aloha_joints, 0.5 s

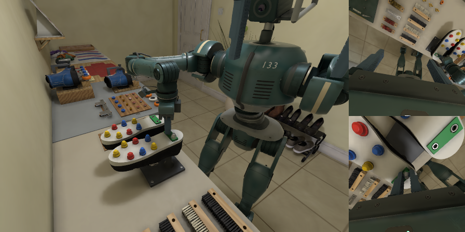R joints 87 45 -79 121 -87 99 126, 374 -150 170, -1 0 -100, -76 -65 0, 16. L joints 148 14 -130 59 -34 105 -149, 470 151 481, 0 0 -100, 0 -100 0, 110. Torso joints 367. Base. Camera 728 203 527, -63 -58 -52, -68 74 1
[2.585, 0.249, -2.278, 1.028, -0.592, 1.841, -2.592, 1.00, 1.513, 0.781, -1.379, 2.107, -1.519, 1.719, 2.197, 0.14, 0.367, 0.000, 0.000, 0.000]

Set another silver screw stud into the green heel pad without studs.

[2.585, 0.249, -2.278, 1.028, -0.592, 1.841, -2.592, 1.00, 1.515, 0.780, -1.378, 2.106, -1.516, 1.721, 2.202, 0.23, 0.367, 0.000, 0.000, 0.000]
